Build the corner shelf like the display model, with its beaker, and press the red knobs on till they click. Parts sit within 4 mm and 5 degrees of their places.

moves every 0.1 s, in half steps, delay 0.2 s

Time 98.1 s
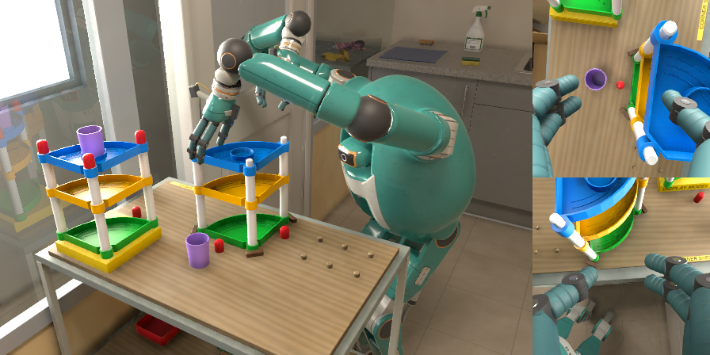C527 R503613581469582452416500554045t500468646i512531647m488531646e486593668 L464616509466592519544498590082t500550646i512451647m488451647e552594487

L495602478505488515500
L500608493505488515500
L503608499503490514500
L503604502504490512500e532540470
L502590501504490512500
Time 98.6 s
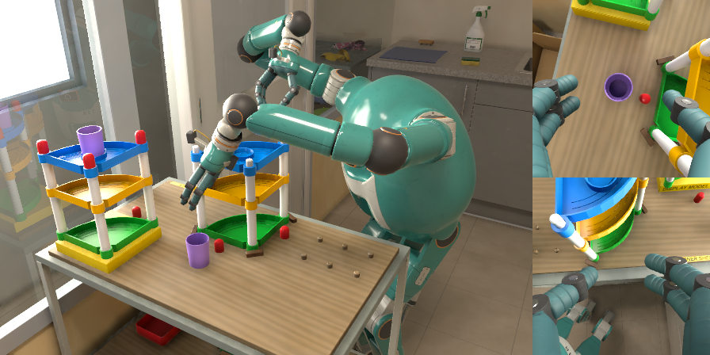C527 R503613581469582452416500554045t500468646i512531647m488531646e486593668 L461642501453586518535500594083t500550646i512450647m488450647e560608475

L502566501502494508500
L502542501501496505500
L502520501
hold
L500500500
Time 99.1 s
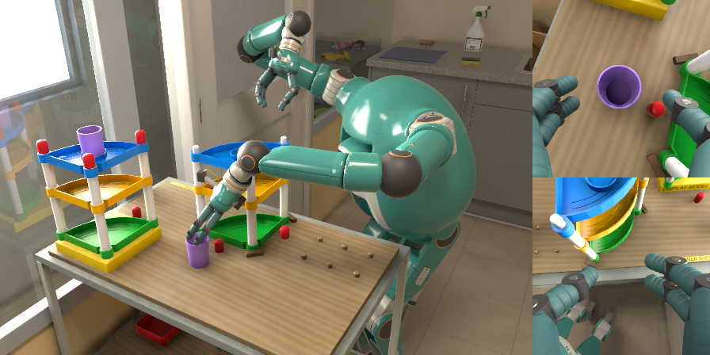C527 R503613581469582452416500554045t500468646i512531647m488531646e486593668 L461661501445582516528500596083t500550646i512450647m488450647e565614471

hold
L498504499t500496500i500504500m500504500
L492522502t500490500i500511500m500511500
L488540504t500496500i500503500m500502500
L488548504t500501500i500502500m500502500
L488542504t500501500i500504500m500504500
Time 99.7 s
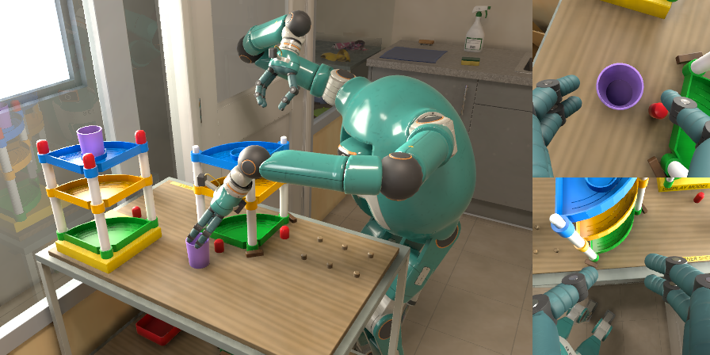C527 R503613581469582452416500554045t500468646i512531647m488531646e486594668 L460665501445582516529500596071t500545646i512456647m488456647e563617471

L492532502m500505500
L495520501t500497500
L496512500t500496500
L497510501
Li500502500m500502500
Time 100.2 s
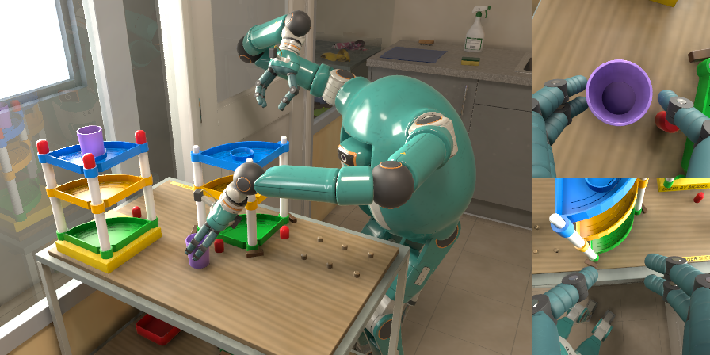C527 R503613581469582452416500554045t500468646i512531647m488531646e486594668 L457673502445582516528500596067t500544646i512460647m488460647e561621472

Lt500492499i500507499m500507499
Lt500497499i500502499m500502499
Lt500500499i500498500m500499500
hold
Lt500496500i500504500m500504500
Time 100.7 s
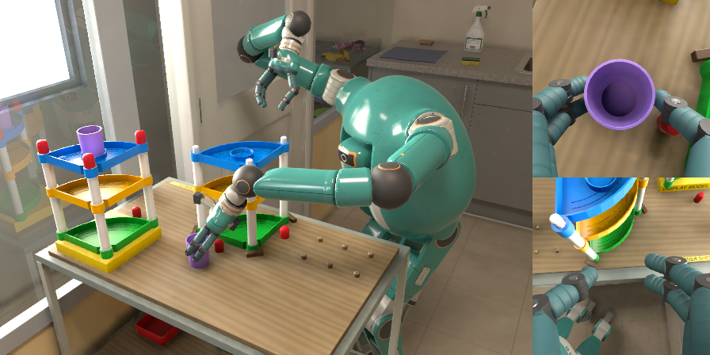C527 R503613581469582452416500554045t500468646i512531647m488531646e486594668 L457674502445582516528500596057t500538645i512464646m488464646e561621473

Li500505500m500505500
Li500505500m500505500
Lt500495500i500505500m500505500
Lt500495500i500505500m500505500
Lt500500501i500500501m500501500
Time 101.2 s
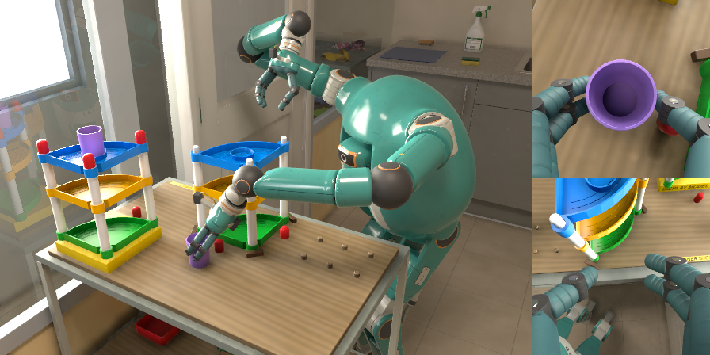C527 R503613581469582452416500554045t500468646i512531647m488531646e486594668 L457674502445582516528500596051t500535645i512467646m488467647e561621473

Lt500495499i500504499m500504499
Lt500488497i500509498m500508498
Lt500483495i500512497m500512497
Lt500485496m500511498
Lt500484497i500512498m500513498
hold
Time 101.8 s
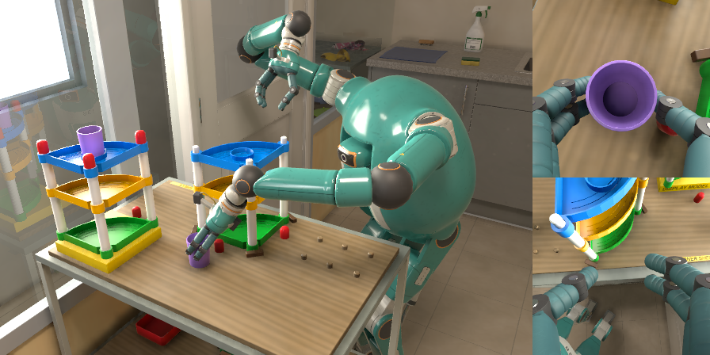C527 R503613581469582452416500554045t500468646i512531647m488531646e486594668 L457674502445582516528500596047t500533645i512468646m488469646e561621473

hold
L499486502
L499470502
L498444499
L498422499
L498406499
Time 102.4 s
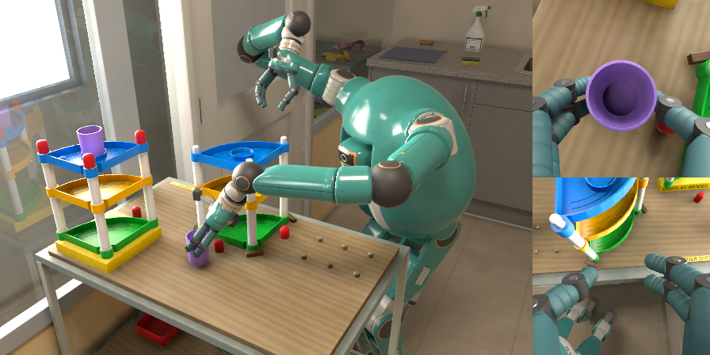C527 R503613581469582452416500554045t500468646i512531647m488531646e486594668 L457670502445582516528500596047t500533645i512468647m488469647e561618473

L498398499e499452509
L498394499
L498392499
L500396500
L501394503
